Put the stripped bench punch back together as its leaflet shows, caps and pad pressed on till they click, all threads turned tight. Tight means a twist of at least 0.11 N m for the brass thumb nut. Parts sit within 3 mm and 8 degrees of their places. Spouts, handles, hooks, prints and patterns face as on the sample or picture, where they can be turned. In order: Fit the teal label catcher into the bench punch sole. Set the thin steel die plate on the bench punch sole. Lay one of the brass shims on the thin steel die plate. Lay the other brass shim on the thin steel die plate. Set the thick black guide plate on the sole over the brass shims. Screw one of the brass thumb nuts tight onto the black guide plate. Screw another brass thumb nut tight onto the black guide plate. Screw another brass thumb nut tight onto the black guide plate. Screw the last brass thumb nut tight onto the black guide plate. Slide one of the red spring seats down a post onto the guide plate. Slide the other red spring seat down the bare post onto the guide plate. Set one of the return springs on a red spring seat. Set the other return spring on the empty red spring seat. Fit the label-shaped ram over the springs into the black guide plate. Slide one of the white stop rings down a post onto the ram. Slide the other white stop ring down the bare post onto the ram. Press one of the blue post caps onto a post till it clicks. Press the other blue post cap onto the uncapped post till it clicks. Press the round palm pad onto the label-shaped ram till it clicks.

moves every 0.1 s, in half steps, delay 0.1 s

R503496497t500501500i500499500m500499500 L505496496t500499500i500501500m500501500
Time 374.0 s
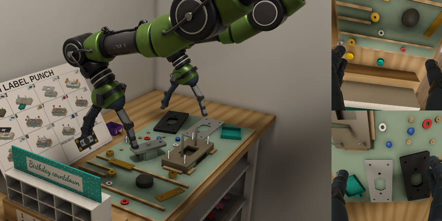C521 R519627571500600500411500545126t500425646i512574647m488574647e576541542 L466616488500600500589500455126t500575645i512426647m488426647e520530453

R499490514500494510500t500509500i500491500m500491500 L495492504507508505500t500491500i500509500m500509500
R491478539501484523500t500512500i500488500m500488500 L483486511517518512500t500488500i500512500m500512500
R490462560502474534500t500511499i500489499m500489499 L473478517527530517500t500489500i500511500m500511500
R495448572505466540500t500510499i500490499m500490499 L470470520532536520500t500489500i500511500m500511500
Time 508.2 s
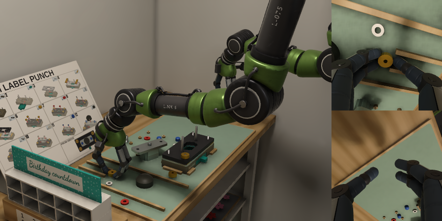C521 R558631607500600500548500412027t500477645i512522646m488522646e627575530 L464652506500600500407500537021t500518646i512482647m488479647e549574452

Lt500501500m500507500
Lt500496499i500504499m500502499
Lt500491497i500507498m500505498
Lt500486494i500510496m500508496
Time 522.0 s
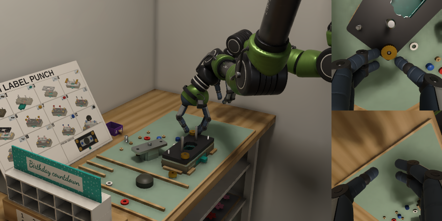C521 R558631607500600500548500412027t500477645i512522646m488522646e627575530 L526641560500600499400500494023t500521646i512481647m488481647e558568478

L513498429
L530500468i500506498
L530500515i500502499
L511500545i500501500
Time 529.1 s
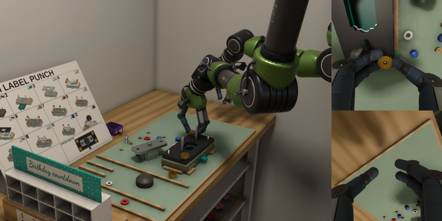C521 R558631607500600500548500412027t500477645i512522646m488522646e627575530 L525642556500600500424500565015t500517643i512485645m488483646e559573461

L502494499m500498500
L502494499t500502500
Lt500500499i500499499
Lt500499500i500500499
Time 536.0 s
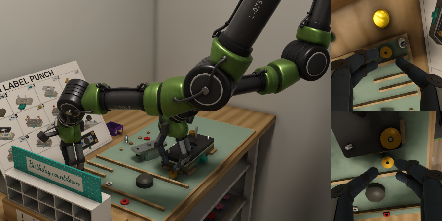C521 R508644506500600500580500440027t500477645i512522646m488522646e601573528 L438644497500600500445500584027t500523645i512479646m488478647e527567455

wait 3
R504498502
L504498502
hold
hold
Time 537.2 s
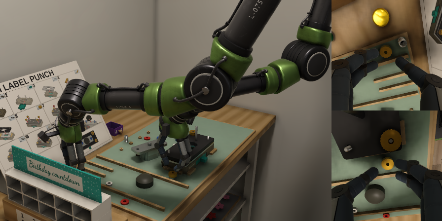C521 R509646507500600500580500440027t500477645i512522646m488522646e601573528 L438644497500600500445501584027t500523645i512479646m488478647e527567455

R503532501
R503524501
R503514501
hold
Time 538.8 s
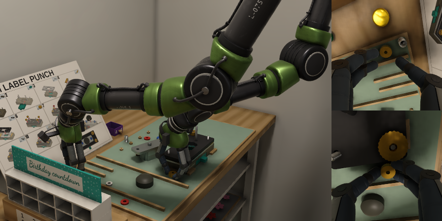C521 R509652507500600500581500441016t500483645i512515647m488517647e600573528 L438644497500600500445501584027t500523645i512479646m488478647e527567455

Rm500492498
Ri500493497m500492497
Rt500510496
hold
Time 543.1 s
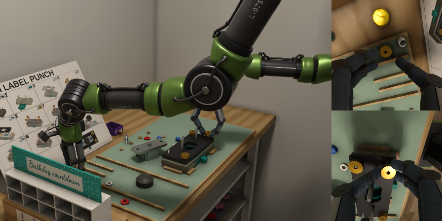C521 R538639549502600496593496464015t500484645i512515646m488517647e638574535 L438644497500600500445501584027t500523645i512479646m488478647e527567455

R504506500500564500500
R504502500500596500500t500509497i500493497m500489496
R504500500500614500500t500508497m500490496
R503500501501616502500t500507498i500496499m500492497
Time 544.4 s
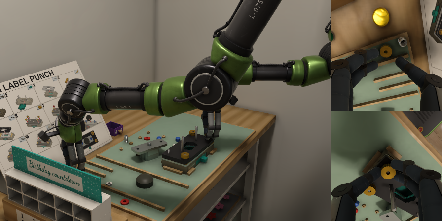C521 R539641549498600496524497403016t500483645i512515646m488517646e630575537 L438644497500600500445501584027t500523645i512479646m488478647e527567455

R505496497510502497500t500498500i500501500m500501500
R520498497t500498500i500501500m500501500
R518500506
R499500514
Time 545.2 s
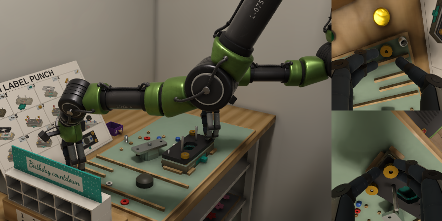C521 R537641549500600500523500403023t500481645i512521647m488521647e627575537 L438644497500600500445500584027t500523645i512479646m488478647e527567455

R544502487i500495498
R565500514t500499500i500499499m500499500
R551500530
R504498530t500505498
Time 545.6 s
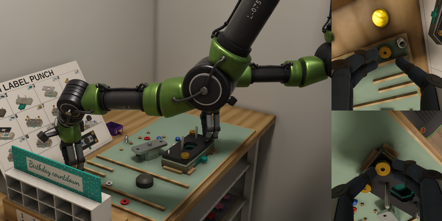C521 R539641547499600501523501403025t500476647i512517646m488519646e630575538 L438644497500600500445501584027t500523645i512479646m488478647e527567455

R458498512t500502499i500501500
R435500486t500501500
R454500470
R499498468i500498500m500496499
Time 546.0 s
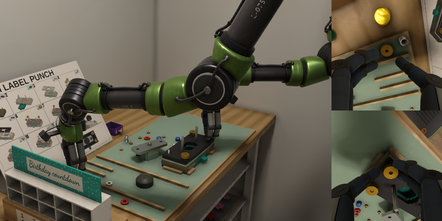C521 R538641549500600500523500403024t500480645i512521647m488522647e627575537 L439644497500600500445500584027t500523645i512479646m488478647e527567455

R546500486i500496499m500499499
R569500514i500499500
R552500532
R503500531m500500501
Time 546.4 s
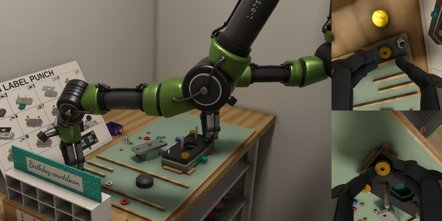C521 R539641547499600501523501403026t500475647i512518646m488518646e630575538 L438644497500600500445501584027t500523645i512479646m488478647e527567455

R456498513
R433500487
R454500470
R501498467500500500500m500496499
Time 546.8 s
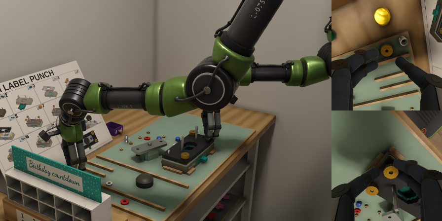C521 R539641550499600500523500403024t500480645i512519646m488524648e627575537 L439644497500600500445500584027t500523645i512479646m488478647e527567455

R547500485i500496499m500499499
R569498514i500499500
R549500531
R503500531
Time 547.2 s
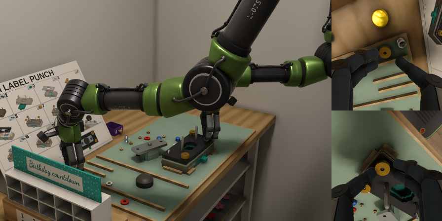C521 R539641547500600500523500403026t500475647i512519646m488518646e629575538 L438644497500600500445501584027t500523645i512479646m488478647e527567455

R456500513
R435500486
R454500470m500494499
R502498468
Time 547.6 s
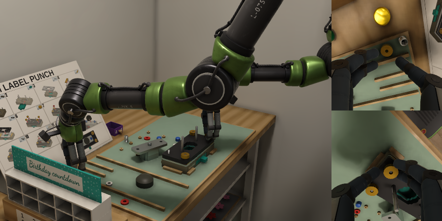C521 R537641549500600500523500403024t500480645i512521647m488522647e626575537 L438644497500600500445500584027t500523645i512479646m488478647e527567455

R547498488i500496499m500499500
R569498514i500499500
R549500531
R503500531
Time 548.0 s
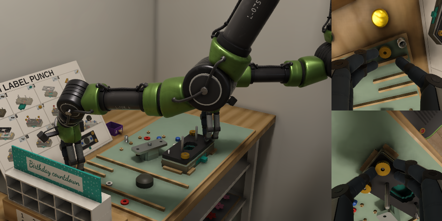C521 R539641547500600500523500403026t500476647i512519647m488519646e629575538 L438644497500600500445501584027t500523645i512479646m488478647e527567455

R456500513
R435500486
R454500470m500494499
R501498467m500496499
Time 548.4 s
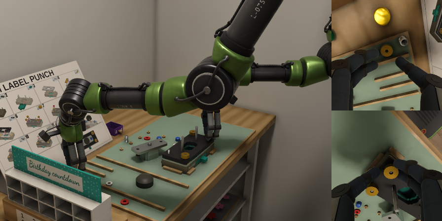C521 R537641550500600500523500403025t500480645i512522647m488522647e627575537 L438644497500600500445500584027t500523645i512479646m488478647e527567455

R540500485i500496499m500499500
R553498510i500498499
R544500522i500499500
R527500517
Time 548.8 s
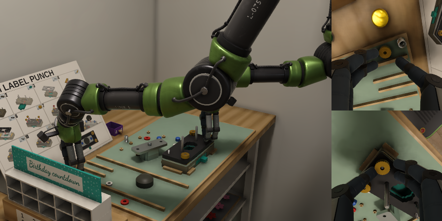C521 R537641546500600500523500403026t500476646i512519647m488519647e629575537 L438644497500600500445501584027t500523645i512479646m488478647e527567455

Rt500503499
Rt500501500
hold
hold
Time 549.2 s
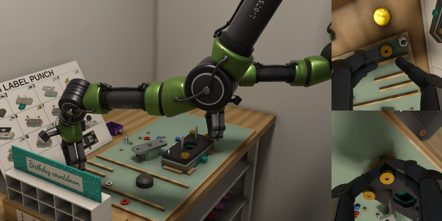C521 R542641549500600500523500403022t500480645i512519647m488519647e631575537 L438644497500600500445500584027t500523645i512479646m488478647e527567455

R487498510
R472498515t500499500
R453498500m500499499
R452500478
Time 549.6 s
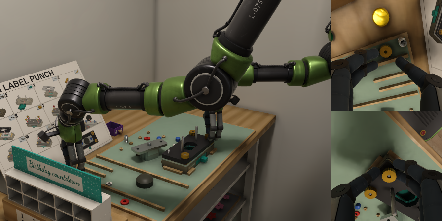C521 R540641550500600500523500403023t500480646i512519647m488523648e629575537 L438644497500600500445500584027t500523645i512479646m488478647e527567455

R483500468i500498499m500495498
R527500474i500495498m500498500
R560500499
R562498525i500499500m500500501
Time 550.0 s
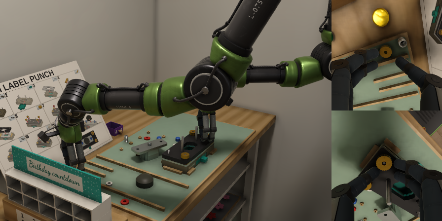C521 R536641546500600500523500403023t500479646i512519647m488519646e625575537 L438644497500600500445501584027t500523645i512479646m488478647e527567455

R527500533t500505499
R478498525t500505499
R443498499t500502499
R439500476m500496498
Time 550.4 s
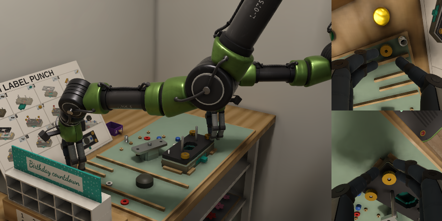C521 R541641550500600500523500403024t500480646i512519647m488523648e631575537 L439644497500600500445500584027t500523645i512479646m488478647e527567455

R478500467t500499500m500494498
R524498474m500498499
R561498500
R564498524
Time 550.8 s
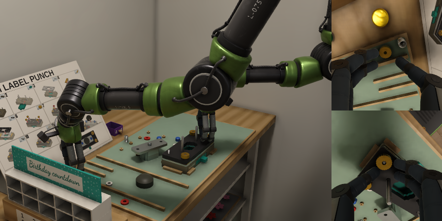C521 R536641546500600500523500403022t500480645i512519647m488519646e625575537 L438644497500600500445501584027t500523645i512479646m488478647e527567455

R527500533t500505499
R476500526t500504499
R441500499
R438500475
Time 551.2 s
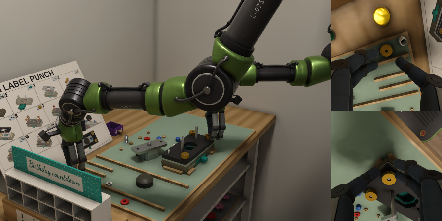C521 R541641550500600500523500403024t500480645i512519647m488523647e631575537 L439644497500600500445500584027t500523645i512479646m488478647e527567455

R478500467m500494499
R525498475m500498500
R561498500
R564498524
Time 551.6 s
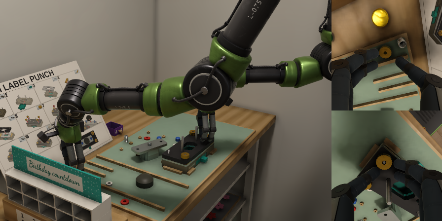C521 R535641546500600500523500403022t500480645i512519647m488519646e625575537 L437644497500600500445501584027t500523645i512479646m488478647e527567455

R529500532
R478498525
R441500499t500501500
R436500476
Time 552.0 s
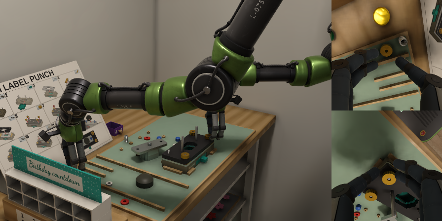C521 R541641550500600500523500403024t500480645i512519647m488522648e631575537 L439644497500600500445500584027t500523645i512479646m488478647e527567455

R478500467m500494499
R524498474m500498499
R552498497
R549498519
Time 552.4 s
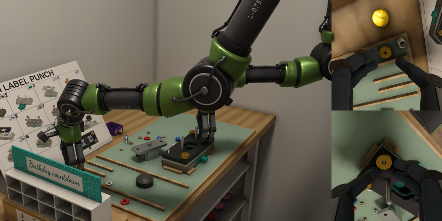C521 R535641546500600500523500403022t500480645i512519647m488519647e625575537 L437644497500600500445501584027t500523645i512479646m488478647e527567455

R534500521
R517500513t500505499
hold
Rt500501500
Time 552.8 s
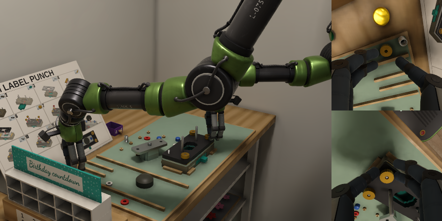C521 R542641549500600500523500403022t500480645i512519647m488519646e631575537 L438644497500600500445500584027t500523645i512479646m488478647e527567455

Rt500499500m500500501
Rt500499500
hold
hold
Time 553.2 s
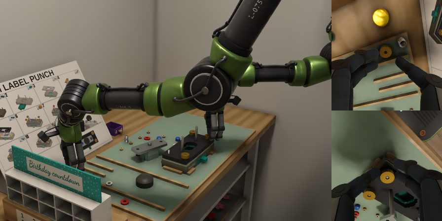C521 R541641549500600500523500403022t500480645i512519647m488520647e631575537 L438644497500600500445501584027t500523645i512479646m488478647e527567455

hold
Rm500499499
hold
hold
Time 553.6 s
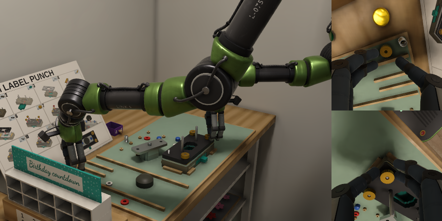C521 R542641549500600500523500403022t500480645i512519647m488519647e631575537 L438644497500600500445501584027t500523645i512479646m488478647e527567455

hold
hold
hold
R488500500t500497500i500504500m500503500
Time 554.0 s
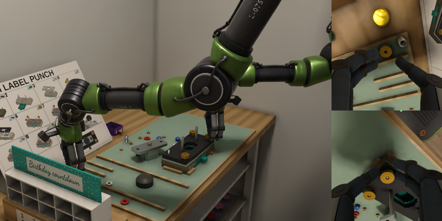C521 R541641549500600500523500403022t500480645i512519647m488519647e631575537 L438644497500600500445501584027t500523645i512479646m488478647e527567455

R477500497500496500500i500503500
R477500497500468500500
R486498497500436500500
R499500498500402500500
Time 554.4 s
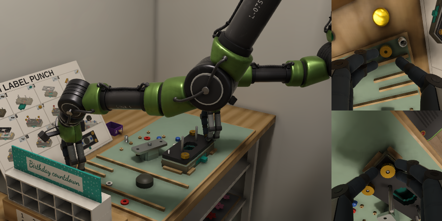C521 R538641549500600500532500405028t500477645i512522647m488522647e629575537 L438644497500600500445501584027t500523645i512479646m488478647e527567455

R502498499499384503500
R503498501499384503500
R500498500500398504500
R498498501502432503500
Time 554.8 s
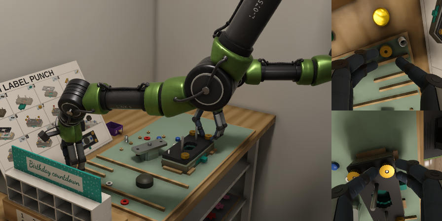C521 R538641548501600499582499443028t500477645i512522647m488522647e637574536 L438644497500600500445500584027t500523645i512479646m488478647e527567455

hold
R501500502501488502500
hold
hold
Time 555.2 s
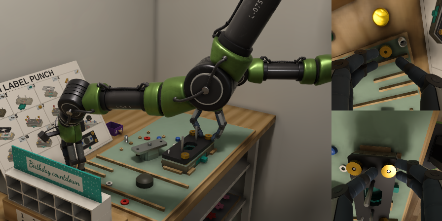C521 R538641548500600500593500463028t500477645i512522647m488522647e640574535 L438644497500600500445501584027t500523645i512479646m488478647e527567455

hold
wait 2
R502500496t500507500i500495500m500492500
R503500493t500511500m500489500
Rt500505500i500495500m500495500
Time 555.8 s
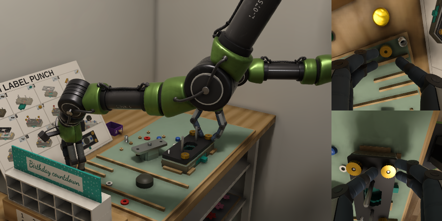C521 R538641548499600500593501463025t500478645i512521647m488521647e640573535 L438644497500600500445501584027t500523645i512479646m488478647e527567455

Rt500500499i500495500m500499500
R503500498t500513495i500491497m500490496
Rt500526487i500482492m500480491
Rt500534480i500475487m500475487
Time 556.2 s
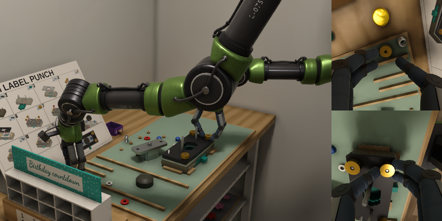C521 R538641548499600500593501463017t500482645i512517647m488515647e640573535 L438644497500600500445501584027t500523645i512479646m488478647e527567455

Rm500477489
Ri500475488
Rt500531482m500479490
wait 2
R504498500499522498500
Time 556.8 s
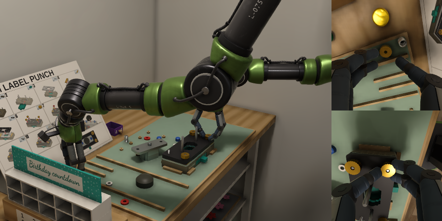C521 R538642548500600500593500463012t500485644i512516646m488512645e640573535 L438644497500600500445501584027t500523645i512479646m488478647e527567455

R504498500499546498500
R504498500500564500500
R504498500501570502500
R504498500501572502500
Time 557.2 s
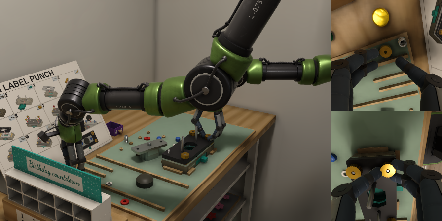C521 R538642548500600500584499446012t500484644i512516646m488512645e638574536 L438644497500600499445501584027t500523645i512479646m488478647e527567455

R504498500500574500500
R504498500500574500500
R504498500500574500500
R504498500500572500500
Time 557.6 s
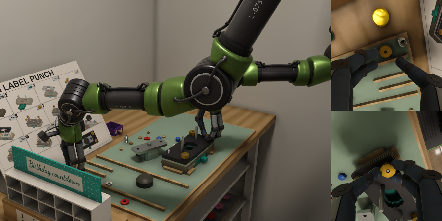C521 R538642548500600499554500416012t500484644i512516646m488512645e633575537 L438644497500600499445501584027t500523645i512479646m488478647e527567455

R504498500502568499500
R504498500502548499500
hold
R505498497500510500500
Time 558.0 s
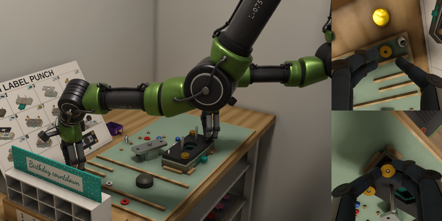C521 R538642549500600500519500402012t500485644i512516646m488512645e627575537 L438644497500600499445501584027t500523645i512479646m488478647e527567455

hold
hold
hold
R506496499t500517493i500486495m500489496
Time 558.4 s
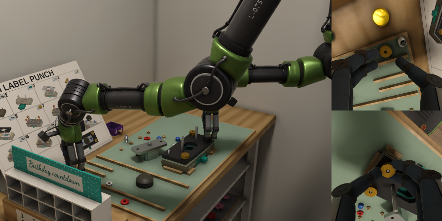C521 R538642549500600500515500401012t500485644i512516646m488512645e627575537 L438644497500600499445501584027t500523645i512479646m488478647e527567455

R508496498t500499500i500499500m500499500
Rt500499500i500501500m500501500
R507496500500498500500t500498500i500503500m500502500
R507496500t500498499i500504499m500503499
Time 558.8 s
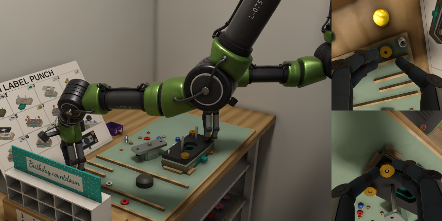C521 R538641548500600500515500401017t500481645i512517646m488514646e627575537 L438644497500600500445501584027t500523645i512479646m488478647e527567455

R505494501t500496500i500506500m500508500
Rt500495500m500509500
hold
Rm500503500
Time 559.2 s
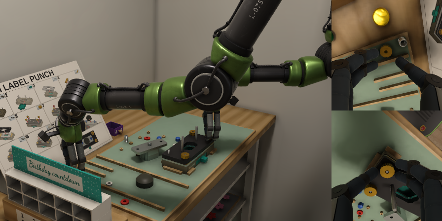C521 R539641548500600500516500401029t500476645i512522646m488522646e627575537 L438644497500600500445501584027t500523645i512479646m488478647e527567455

hold
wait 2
R502484499 L501508497501498502500
R502472503t500503500i500496500m500497500 L500520496
R496462524t500504500m500496500 L500532496
